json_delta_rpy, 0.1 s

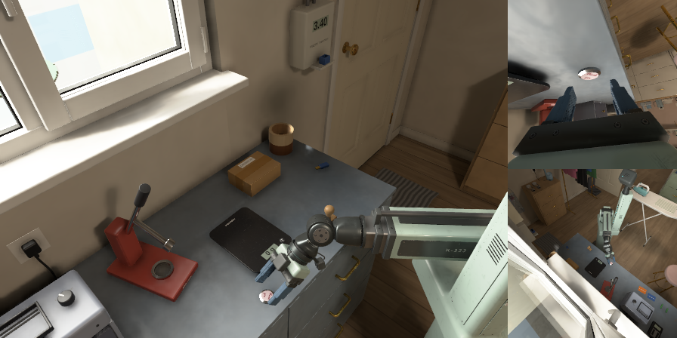R 42 648 39, -30 64 -71, -91 -42 0, 64. Camera -472 654 893, 77 1 -64, -2 -100 -5

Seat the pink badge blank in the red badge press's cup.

{"arm": {"position": {"x": -0.8, "y": 0.6, "z": -5.3}}}
